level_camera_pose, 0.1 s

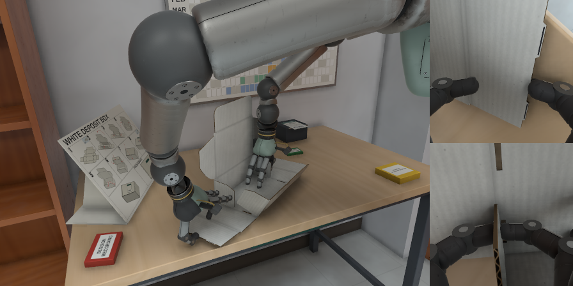R 154 501 987, -5 100 -1, -60 -4 -80, 0, tips 0 -11 127, 23 81 143, 0 5 129, -23 80 144. L -57 485 672, 26 91 33, -56 42 -71, 45, tips 0 34 131, 23 -102 130, 0 -28 131, -23 -103 129. Base. Camera 511, -2 35 94, 100 6 0
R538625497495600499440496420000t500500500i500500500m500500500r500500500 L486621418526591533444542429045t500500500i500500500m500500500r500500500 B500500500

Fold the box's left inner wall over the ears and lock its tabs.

R539629497499600502440501420000t500510495i500496502m500483489r500497501 L486618419534583543448555435029t500492497i500498499
